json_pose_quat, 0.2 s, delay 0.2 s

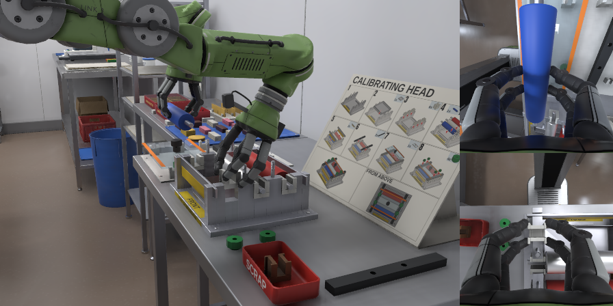R 427 -126 96, -50 0 -86, 0 100 0, 25, tips 18 -19 146, 18 22 147, -18 22 146, -18 -20 146. L 438 285 141, -21 1 -98, 98 0 -21, 36, tips 19 26 146, 18 -26 146, -18 -26 146, -18 26 145. Base. Camera 98 -925 381, 36 89 -27, 93 -38 0
{"right": {"position": [0.427, -0.126, 0.096], "rotation": [0.261, 0.001, -0.965, 0.000], "gripper": 0.025, "thumb": [0.018, -0.019, 0.146], "index": [0.018, 0.022, 0.147], "middle": [-0.018, 0.022, 0.146], "ring": [-0.018, -0.020, 0.146]}, "left": {"position": [0.438, 0.285, 0.141], "rotation": [0.076, -0.705, -0.701, 0.073], "gripper": 0.036, "thumb": [0.019, 0.026, 0.146], "index": [0.018, -0.026, 0.146], "middle": [-0.018, -0.026, 0.146], "ring": [-0.018, 0.026, 0.145]}, "base": [0.000, 0.000, 0.000]}

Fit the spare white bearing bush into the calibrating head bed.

{"right": {"position": [0.427, -0.126, 0.080], "rotation": [0.260, 0.001, -0.966, 0.000], "gripper": 0.010, "thumb": [0.018, -0.006, 0.141], "index": [0.018, 0.004, 0.140], "middle": [-0.018, 0.007, 0.141], "ring": [-0.018, -0.006, 0.141]}, "left": {"position": [0.437, 0.285, 0.143], "rotation": [0.076, -0.705, -0.701, 0.072], "gripper": 0.021, "thumb": [0.019, -0.008, 0.130], "index": [0.016, 0.023, 0.116], "middle": [-0.020, 0.023, 0.116], "ring": [-0.020, -0.022, 0.116]}}
